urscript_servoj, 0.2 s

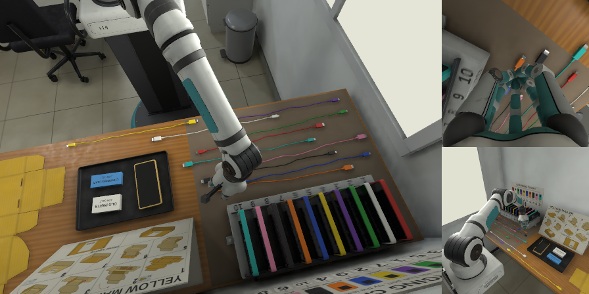R joints -23 69 56 -9 59 -129, 700 237 874, -2 -15 -99, -92 39 -4, 6, tips 0 -11 147, 16 -6 146, 9 7 150, -5 8 150, -13 -4 152. Torso joints 770. Base. Camera 864 203 1599, -38 6 -92, 20 98 -2
servoj([-0.4001, 1.2079, 0.9771, -0.1500, 1.0308, -2.2579])
rq_move(246)
set_thumb([0.000, -0.011, 0.147])
set_index([0.016, -0.006, 0.146])
set_middle([0.009, 0.007, 0.150])
set_ring([-0.005, 0.008, 0.150])
set_little([-0.013, -0.004, 0.152])
set_torso([0.770])
set_base([0.000, 0.000, 0.0000])

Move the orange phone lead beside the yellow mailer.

servoj([-0.3394, 1.1436, 1.0927, -0.0061, 0.9108, -2.4060])
rq_move(162)
set_thumb([0.000, -0.034, 0.146])
set_index([0.036, -0.012, 0.147])
set_middle([0.025, 0.031, 0.147])
set_ring([-0.022, 0.031, 0.148])
set_little([-0.039, -0.012, 0.149])
set_base([0.000, 0.000, 0.0001])
